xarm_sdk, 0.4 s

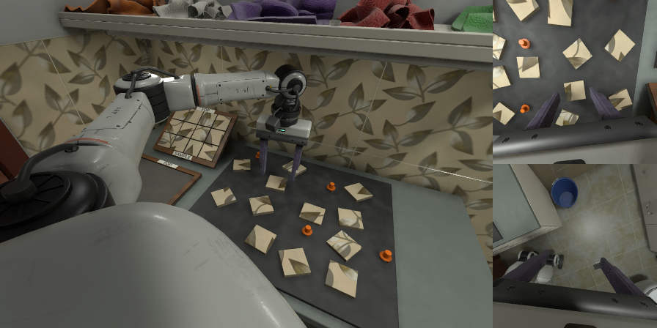R 419 -336 219, 0 0 -100, 0 -100 0, 128. L 468 428 61, -1 0 -100, -61 80 1, 76. Base. Head 56 38. Camera 118 72 476, 44 65 -62, 83 -56 0
right.set_servo_cartesian([419.4, -336.1, 219.4, -180.0, 0.0, -0.1])
right.set_gripper_position(850)
left.set_servo_cartesian([468.4, 427.9, 61.5, 179.6, -0.4, -142.7])
left.set_gripper_position(505)
base.move(0.0, 0.0, 0.0)
head.move(56.0, 38.0)

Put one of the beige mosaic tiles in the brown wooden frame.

right.set_servo_cartesian([419.4, -336.0, 219.4, -180.0, 0.0, -0.1])
left.set_servo_cartesian([470.8, 429.8, 61.5, 179.9, 0.3, -142.2])
left.set_gripper_position(462)
base.move(-0.1, 0.0, 0.0)
